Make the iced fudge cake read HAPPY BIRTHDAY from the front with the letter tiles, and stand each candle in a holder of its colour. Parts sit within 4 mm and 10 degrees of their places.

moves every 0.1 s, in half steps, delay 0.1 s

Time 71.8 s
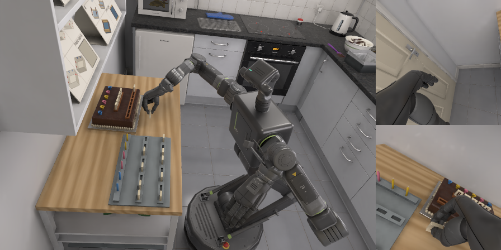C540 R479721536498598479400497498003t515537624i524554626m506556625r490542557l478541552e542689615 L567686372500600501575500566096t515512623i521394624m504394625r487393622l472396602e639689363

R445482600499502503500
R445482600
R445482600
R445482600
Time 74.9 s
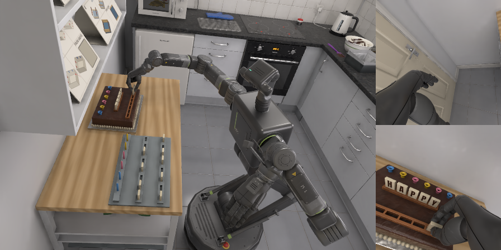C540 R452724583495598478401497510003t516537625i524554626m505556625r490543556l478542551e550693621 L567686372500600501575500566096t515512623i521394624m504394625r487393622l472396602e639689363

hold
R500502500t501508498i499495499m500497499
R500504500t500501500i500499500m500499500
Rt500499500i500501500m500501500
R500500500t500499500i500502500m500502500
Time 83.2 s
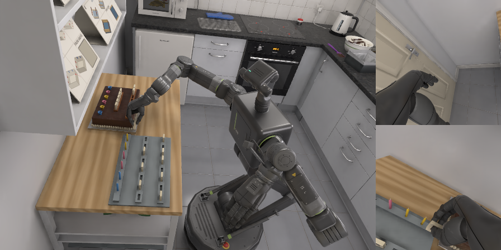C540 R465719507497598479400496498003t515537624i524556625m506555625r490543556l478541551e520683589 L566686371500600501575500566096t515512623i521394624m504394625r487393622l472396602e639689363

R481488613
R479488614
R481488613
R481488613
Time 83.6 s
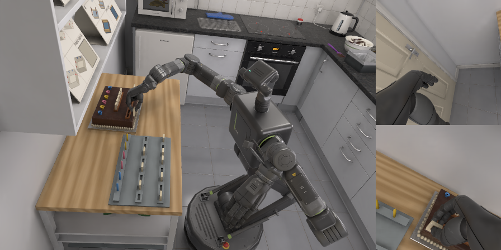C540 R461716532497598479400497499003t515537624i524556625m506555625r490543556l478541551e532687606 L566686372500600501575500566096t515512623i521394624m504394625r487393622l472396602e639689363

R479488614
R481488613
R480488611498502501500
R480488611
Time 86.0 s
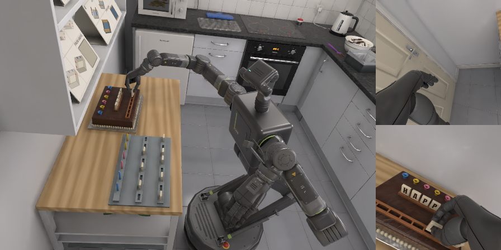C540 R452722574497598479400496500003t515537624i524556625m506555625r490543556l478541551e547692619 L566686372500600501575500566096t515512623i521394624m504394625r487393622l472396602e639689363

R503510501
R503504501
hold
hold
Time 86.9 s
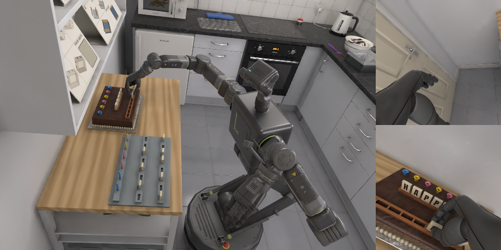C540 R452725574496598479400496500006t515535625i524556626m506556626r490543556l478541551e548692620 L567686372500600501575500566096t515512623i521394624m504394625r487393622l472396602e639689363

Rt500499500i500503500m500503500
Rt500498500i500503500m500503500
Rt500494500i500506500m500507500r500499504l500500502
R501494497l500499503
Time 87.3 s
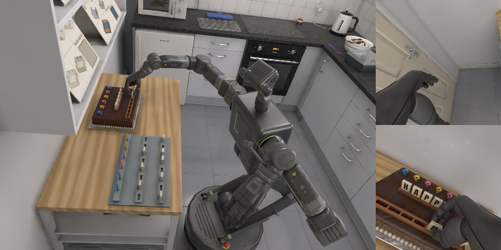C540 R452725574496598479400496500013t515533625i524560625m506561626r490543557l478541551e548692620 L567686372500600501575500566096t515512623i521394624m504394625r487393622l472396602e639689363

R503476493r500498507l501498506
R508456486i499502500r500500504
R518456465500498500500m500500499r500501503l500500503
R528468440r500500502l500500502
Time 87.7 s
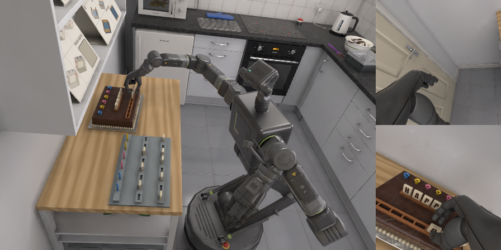C540 R454719571496598479400496500020t515529625i524564626m506565626r490542563l479540557e547691619 L566686372500600501575500566096t515512623i521394624m504394625r487393622l472396602e639689363

R540486416
R546498400
R550508396r500499501l500500501
R549510397e475490483
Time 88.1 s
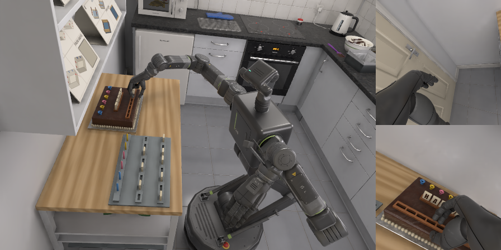C540 R461718556496598479400496499020t515529625i523565626m506564625r490541564l478539558e546691618 L567686372500600501575500566096t515512623i521394624m504394625r487393622l472396602e639689363

R550510396500498500500r500499501e469486477
R549506397l501500501
R550508396r500500501
R549508397499498498500
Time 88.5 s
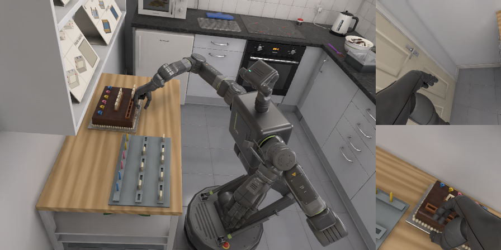C540 R473720532496598479400496499020t515529625i523565626m506564625r490540566l479539560e537688611 L567686372500600501575500566096t515512623i521394624m504394625r487393622l472396602e639689363

R550510396
R549510397
R550508398e445478431
R549508397
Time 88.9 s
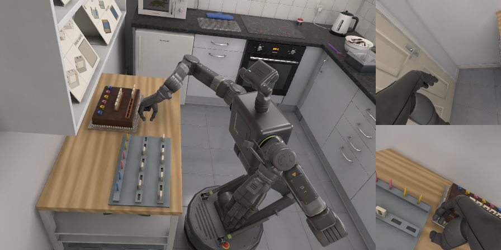C540 R483722511497598479400496498020t515529625i523565626m506564625r490540566l479539560e526686599 L566686372500600501575500566096t515512623i521394624m504394625r487393622l472396602e639689363

R550508398500498500500
R550512398
R549516401
R549522401
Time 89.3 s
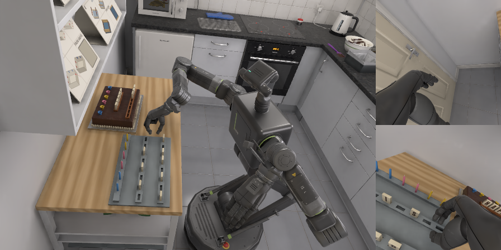C540 R493725490497598479400496497020t515529625i523565626m506564625r490540566l479539560e516683581 L566686371500600501575500566096t515512623i521394624m504394625r487393622l472396602e639689363

R547526402500498500500
R545530406
R538526425
R528520447
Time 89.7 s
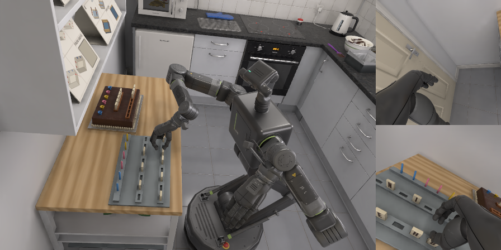C540 R501730473497598479400496496020t515529625i523565626m506564625r490540566l479539560e511683565 L566686371500600501575500566096t515512623i521394624m504394625r487393622l472396602e639689363

R515510474
hold
R501498502
hold
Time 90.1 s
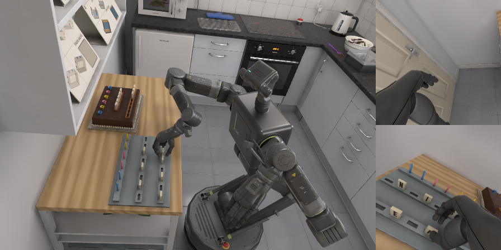C540 R504732468497598479400496496020t515529625i523565626m506564625r490540566l479539560e510684556 L566686371500600501575500566096t515512623i521394624m504394625r487393622l472396602e639689362

hold
hold
hold
R500498504
hold
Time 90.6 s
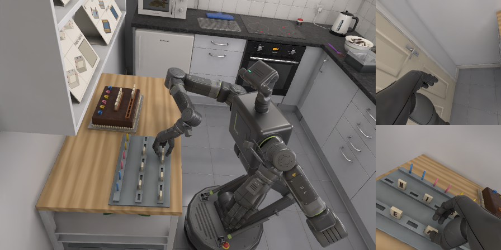C540 R504732468497598479400496496020t515529625i523565626m506564625r490540566l479539560e510684556 L566686371500600501575500566096t515512623i521394624m504394625r487393622l472396602e639689363

hold
hold
R502514503
R502528503t500504500i500497500m500498500
R502538503t500506500i500495500m500496500
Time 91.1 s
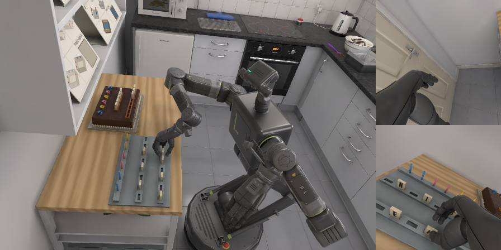C540 R504733468497598479400496496020t515529625i523565626m506564625r490540566l479539560e510685556 L566686371500600501575500566096t515512623i521394624m504394625r487393622l472396602e639689363

R501532502t500506500i500494500m500496500
R501522502t500506500i500494500m500495500
Rt500505500i500494500m500495500
Rt500505500i500494500m500495500
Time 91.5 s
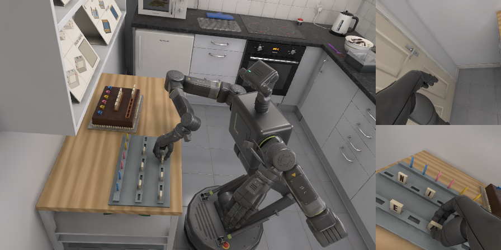C540 R504740468497598479400496496008t515536625i523558626m506560625r490540566l479539560e509688556 L566686371500600501575500566096t515512623i521394624m504394625r487393622l472396602e639689363

Rt500500499i500499499m500495500
Rt501507498i499497499m500499499r500500499l500500499
R501496502t501513496i499495498m500497498r500500497l500500497
R501474502t502518494i499492497m500496497e502480499
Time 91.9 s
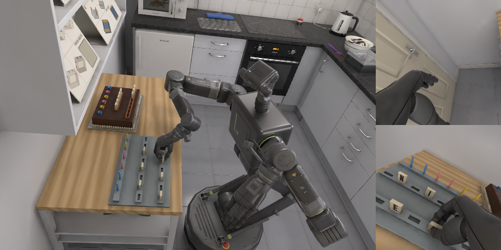C540 R504740468497598479400496496005t515536625i524556626m506556626r490540566l479539560e509689556 L566686371500600501575500566096t515512623i521394624m504394625r487393622l472396602e639689363

R498450508m499494497r500500497l501500497e504468507
R487432529500502500500i498491497m499493497r500500497e508460532
R476432555r500500497l501500498
R459446582r500500497l500500498
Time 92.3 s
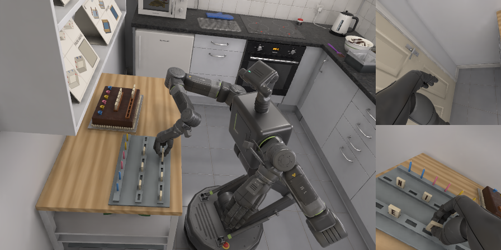C540 R503732470497598479400496497003t515539625i524556626m506557625r490540562l479540556e510684558 L566687371500600501575500566096t515512623i521394624m504394625r487393622l472396602e639689362

R450468602
R445482608r500501497l500500498
R446482609
R446482607
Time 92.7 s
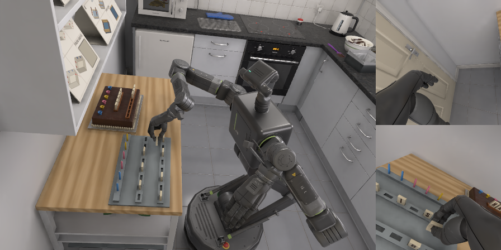C540 R493725488497598479400497497003t515538625i524556626m506557625r491540559l479540554e515682579 L566686372500600501575500566096t515512623i521394624m504394625r487393622l472396602e639689363

R447482608500502500500r499501498l500501499
R447482608
R446482609
R445484608r500502499l500501499
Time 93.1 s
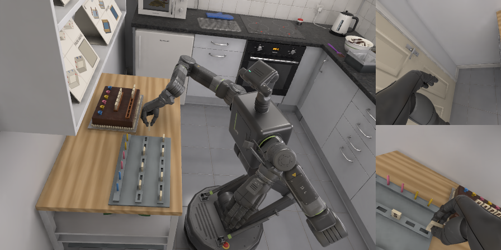C540 R481721512497598479400497498003t515538625i524556626m506557625r490541557l479541552e528686601 L567686371500600501575500566096t515512623i521394624m504394625r487393622l472396602e639689363

R446484609500502500500e552508557
R446482609e550504549
R446482607
R445482608
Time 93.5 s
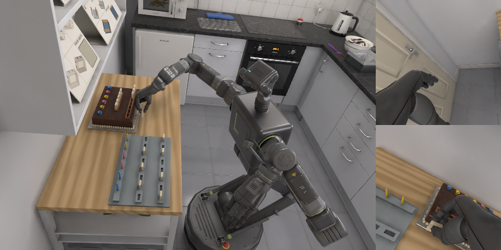C540 R470718534498598479400497498003t515538625i524556626m506557625r490543556l478541551e537687611 L567686372500600501575500566096t515512623i521394624m504394625r487393622l472396602e639689363

R445484608
R446482607501502502500
R447484604
R457486586
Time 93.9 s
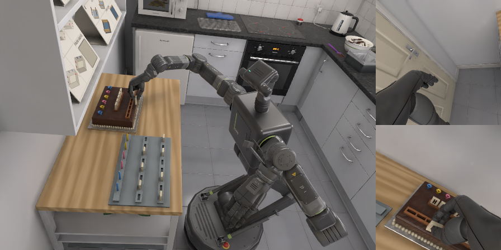C540 R458714555497598479400497499003t515538625i524556626m506557625r490543556l478541551e542689616 L566686372500600501575500566096t515512623i521394624m504394625r487393622l472396602e639689363

R470490561
R483492534
hold
hold
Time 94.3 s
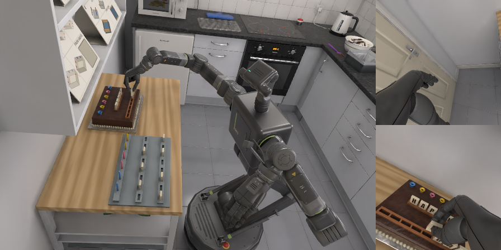C540 R452713566497598479400497499003t515538625i524556626m506557625r490543556l478541551e543689616 L566686372500600501575500566096t515512623i521394624m504394625r487393622l472396602e639689363

hold
hold
hold
R501500497
hold
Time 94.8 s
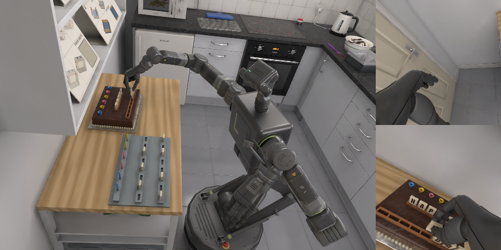C540 R452713566497598479400497499003t515538625i524556626m506557625r490543556l478541551e543689616 L566686372500600501575500566096t515512623i521394624m504394625r487393622l472396602e639689363

R501498497
hold
hold
hold
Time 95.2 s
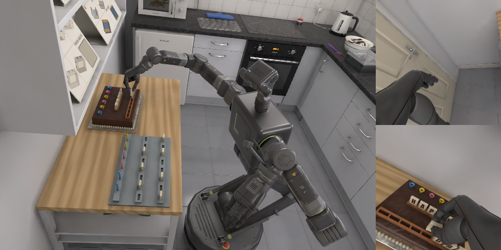C540 R452713566497598479400497499003t515538625i524556626m506557625r490543556l478541551e543689616 L566686372500600501575500566096t515512623i521394624m504394625r487393622l472396602e639689363

R503506501497504499500
R504516502497510499500
R502528503497512499500
R501534502498508501500t503515495i498490496m500492496
R501538502
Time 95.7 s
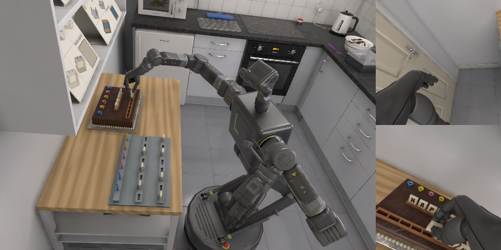C540 R453716566496597478400497504003t515538625i524556626m506557625r490543556l478541551e543690616 L567686372500600501575500566096t515512623i521394624m504394625r487393622l472396602e639689363

R501536502
R503528501
R502520499
R500510500
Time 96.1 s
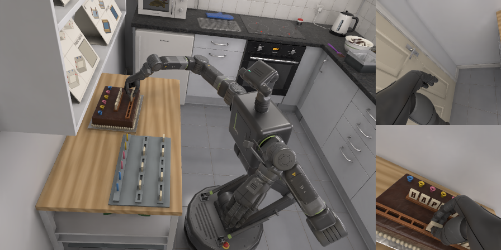C540 R453723566495597478400496506003t515538625i524555626m507557625r490543556l478541551e545692618 L566686372500600501575500566096t515512623i521394624m504394625r487393622l472396602e639689363

R500504500
hold
hold
R500500500t501508498i499496499m500496499
R500502500t501500500i500499500m500499500
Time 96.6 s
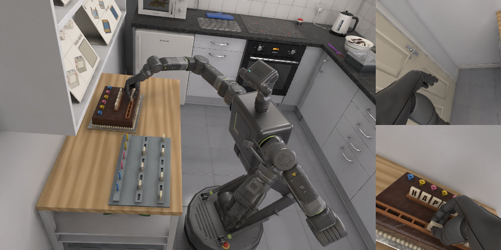C540 R453725566495597478400496506003t515538625i524555626m507557625r490543556l478541551e545693618 L567686372500600501575500566096t515512623i521394624m504394625r487393622l472396602e639689363

Rt500499500i500501500m500501500
Rt500499500i500502500m500502500
Rt500499499m500503499
Rt500498500i500503500m500503500
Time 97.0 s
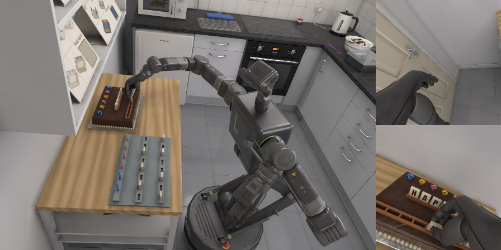C540 R453725566495597478400496506007t515536625i525557626m507558625r490543556l478541551e545693618 L567686372500600501575500566096t515512623i521394624m504394625r487393622l472396602e639689363

Rt500493499i500507499m500507500r500498504l500499501
R502496499i499507499m500505500r500499503l501498505
R504476495m499502500r500498507l500499504e500488500
R506456487t500499500l500499503
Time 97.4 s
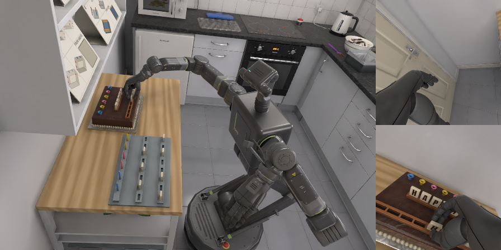C540 R453725566495597478400497506019t515530624i524564625m507565625r490542559l479540554e545692618 L566686372500600501575500566096t515512623i521394624m504394625r487393622l472396602e639689363

R513452461r500500504l500500502
R523468434r500500502
R531486410i500499500r500500502l501500502
R536498395500498500500
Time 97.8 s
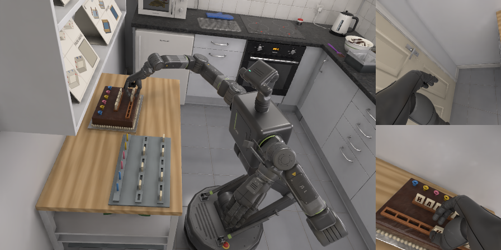C540 R456717557495597478400496506020t515529624i524565625m506564625r490541564l478540557e541689615 L567686372500600501575500566096t515512623i521394624m504394625r487393622l472396602e639689363

R539504389l500500502
R539506389500498500500e457486461
R539506389500498500500r500499501e457480458
R540506390
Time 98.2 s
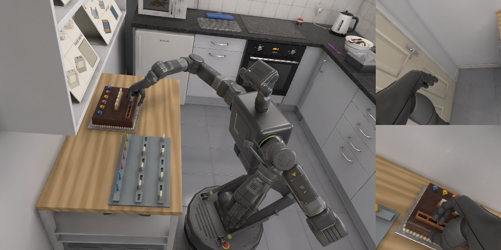C540 R464718535495597478400496505020t515529624i524564625m506564625r490541565l478540559e533687608 L566686372500600501575500566096t515512623i521394624m504394625r487393622l472396602e639689363

R541504387500496500500
R540508390
R539506389
R540506390499498498500
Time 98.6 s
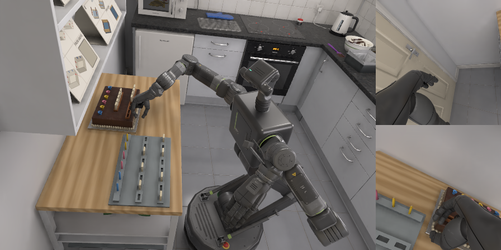C540 R471719515495598478400496503020t515529624i524564625m506564625r490540566l478540559e526685599 L567686372500600501575500566096t515512623i521394624m504394625r487393622l472396602e639689363

R539506389e453480414
R538506391500498500500e458478406
R540506390e461484399
R540502390500498500500
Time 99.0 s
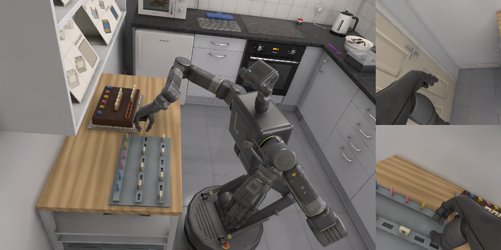C540 R479721493496598478400497502020t515529624i524564625m506564625r490540566l478540559e516682581 L566687371500600501575500566096t515512623i521394624m504394625r487393622l472396602e639689363

R539506393500498500500
R540504390500496500500
R539506393
R541504392500498500500
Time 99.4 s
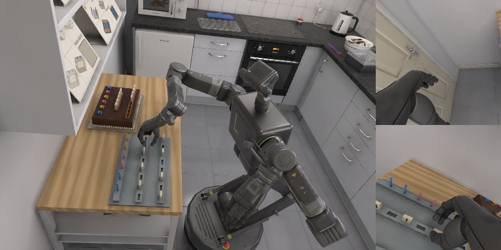C540 R487722470497598479400497501020t515529624i524564625m506564625r490540566l478540559e511680560 L566686371500600501575500566096t515512623i521394624m504394625r487393622l472396602e639689362

R541506392500498500500
R539508393500496500500
R538514394
R539518393
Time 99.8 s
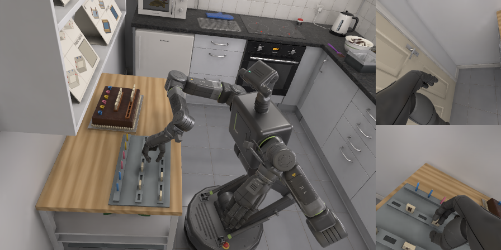C540 R496725445497598480400497498020t515529624i524564625m506564625r490540566l478540559e512680532 L566686371500600501575500566096t515512623i521394624m504394625r487393622l472396602e638689362

R540524395
R538526398498498501500
R532526419
R522520441
